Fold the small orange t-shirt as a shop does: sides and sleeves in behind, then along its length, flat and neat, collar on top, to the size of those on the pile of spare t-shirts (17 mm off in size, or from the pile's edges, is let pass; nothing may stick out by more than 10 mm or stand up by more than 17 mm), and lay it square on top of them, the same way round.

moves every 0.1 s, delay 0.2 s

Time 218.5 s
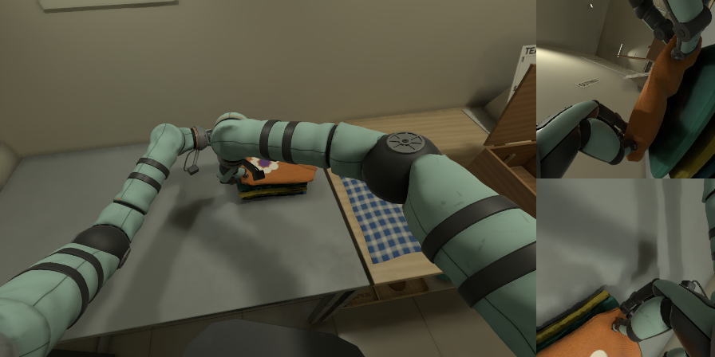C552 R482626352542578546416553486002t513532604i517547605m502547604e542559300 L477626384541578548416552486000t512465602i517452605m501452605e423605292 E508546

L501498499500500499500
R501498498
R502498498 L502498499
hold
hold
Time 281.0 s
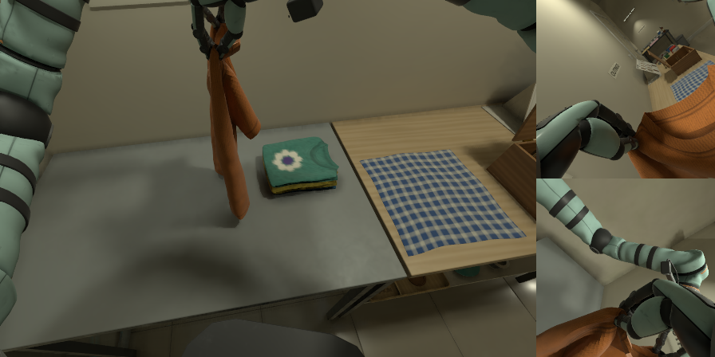C551 R482539339478595521405474517000t514538603i519548605m505544604e578523297 L477541373522597513418525449000t515464604i519453606m506459604e413550313 E508546

hold
hold
hold
hold
hold
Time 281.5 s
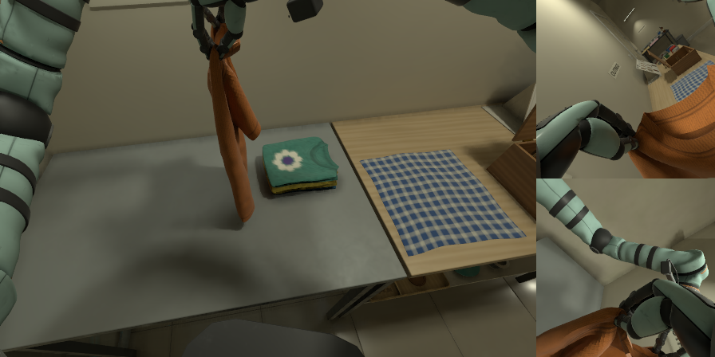C551 R482539339478595521405474517000t514538603i519548605m505544604e578523297 L477541373522597513418525449000t515464604i519453606m506459604e413550312 E508546

hold
hold
hold
hold
hold
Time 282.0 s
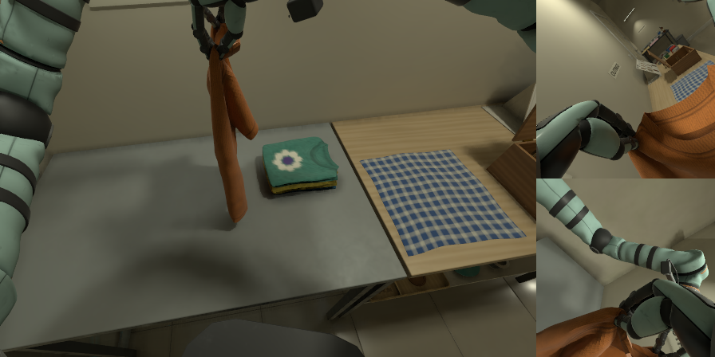C551 R482539339478595521405474517000t514538603i519548605m505544604e578523297 L477541373522597513418525449000t515464604i519453606m506459604e413550312 E508546

hold
hold
hold
hold
hold
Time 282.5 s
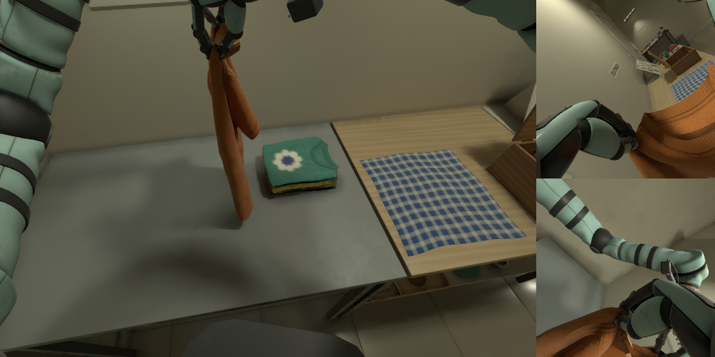C551 R482539339478595521405474517000t514538603i519548605m505544604e578523297 L477541373522597513418525449000t515464604i519453606m506459604e413550312 E508546

hold
hold
hold
hold
hold
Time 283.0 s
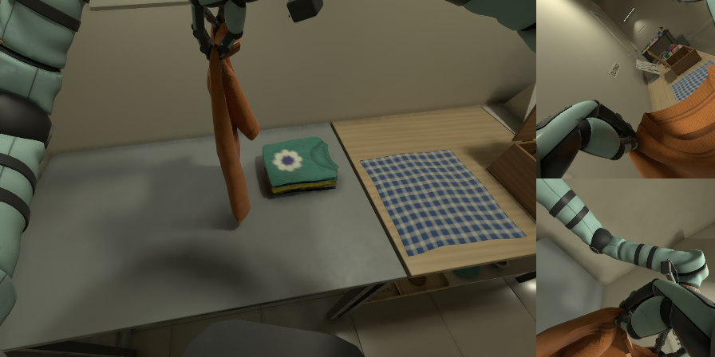C551 R482539339478595521405474517000t514538603i519548605m505544604e578523297 L477541373522597513418525449000t515464604i519453606m506459604e413550312 E508546

hold
hold
hold
hold
hold
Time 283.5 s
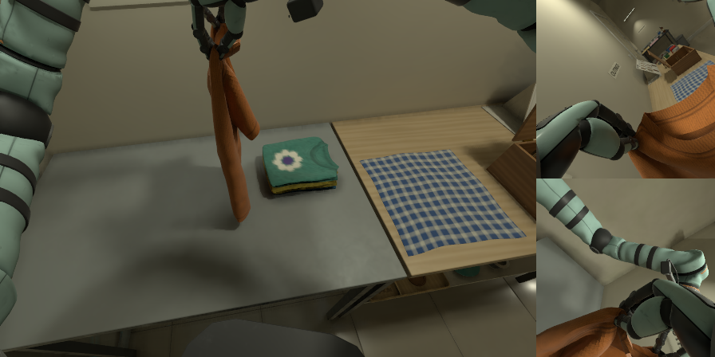C551 R482539339478595521405474517000t514538603i519548605m505544604e578523297 L477541373522597513418525449000t515464604i519453606m506459604e413550313 E508546

hold
hold
hold
hold
hold
hold
